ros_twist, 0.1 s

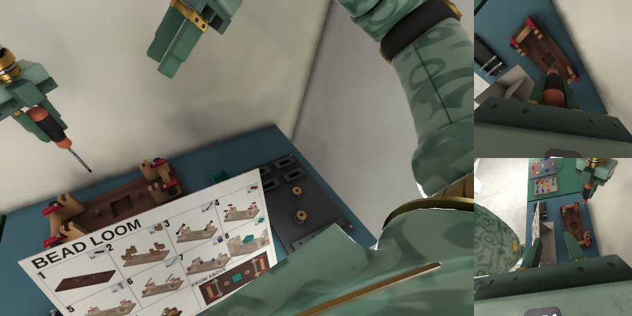R 415 -100 468, 0 71 -70, 100 0 0, 44. L 578 128 309, 0 -1 -100, 61 -79 1, 29. Base. Head -31 50. Camera 107 -39 606, 55 -32 -77, -51 -86 0

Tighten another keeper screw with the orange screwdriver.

right_twist: {linear: {x: 0.000, y: 0.000, z: 0.000}, angular: {x: 0.00, y: 0.00, z: 0.00}}
right_gripper: {position: 0.044}
left_twist: {linear: {x: 0.018, y: 0.164, z: -0.034}, angular: {x: -0.02, y: -0.01, z: 1.95}}
left_gripper: {position: 0.019}
cmd_vel: {linear: {x: 0.000, y: 0.000}, angular: {z: 0.00}}
head: {pan: 0.00, tilt: 0.00}
